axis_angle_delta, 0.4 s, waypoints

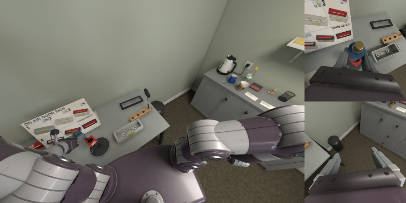R 143 -462 312, 67 -38 -64, -41 -90 10, 94. L 350 371 286, 70 -12 -71, -18 -98 -1, 41. Base. Camera 12 -21 926, 59 -16 -79, -27 -96 0

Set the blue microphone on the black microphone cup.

right position: 0.0 0.1 0.0
left position: -0.5 -2.4 -1.3; rotation: -0.23 -0.97 0.11 0.5; gripper: 3.1
base: 0.0 0.0 0.0
